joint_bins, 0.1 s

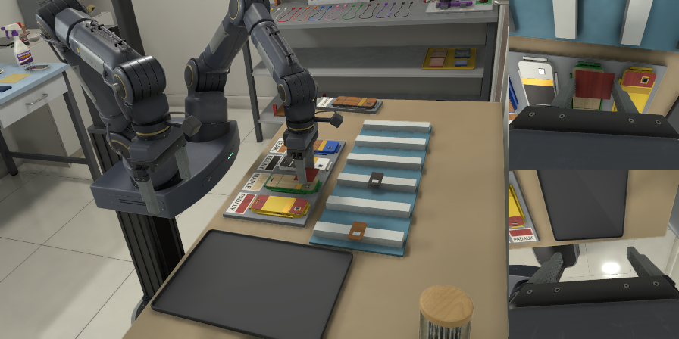R joints 8 2 -23 90 -17 78 -29, 340 -467 227, 0 0 -100, 1 -100 0, 110. L joints -36 58 1 71 -19 64 48, 484 -104 64, 0 1 -100, 1 -100 -1, 61. Torso joints 483. Base. Camera 866 -1118 712, -40 77 -50, 91 38 -14

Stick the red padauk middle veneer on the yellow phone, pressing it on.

128 128 128 128 128 128 128 255 120 133 129 124 129 129 135 131 128 128 128 128
